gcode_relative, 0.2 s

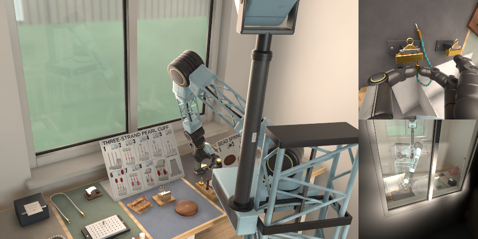R 605 97 43, 16 -40 -90, 35 -83 43, 3, tips 0 -15 158, 30 95 176, 0 10 161, -30 95 176. Camera -957 645 1054, 89 -21 -40, -21 -98 4

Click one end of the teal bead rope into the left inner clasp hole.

G91 G1 X3.4 Y1.1 Z0.7 A0.0 B0.0 C0.0 S0.0
